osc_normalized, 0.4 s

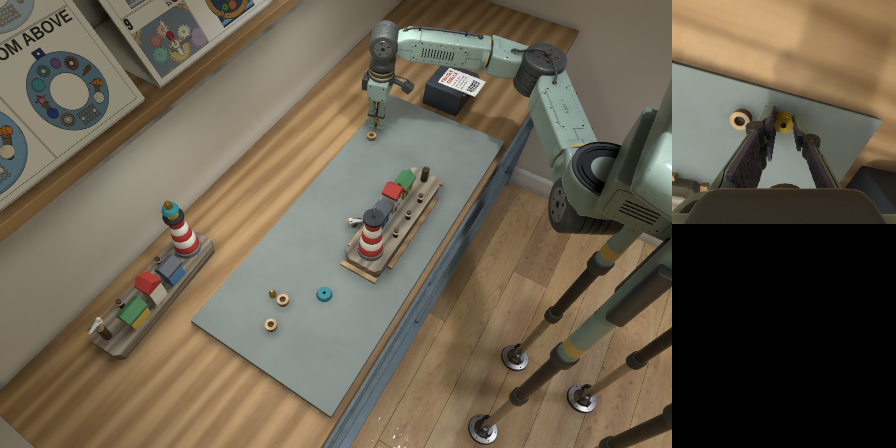R 778 -180 38, 0 0 -100, 26 -97 0, 22. Base. Camera 320 730 977, 32 -48 -82, -84 -54 -1

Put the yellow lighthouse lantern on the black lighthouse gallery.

[-0.058, 0.116, 0.356, 0.000, -0.002, -0.033, 0.82, 0.000, 0.000, 0.000]
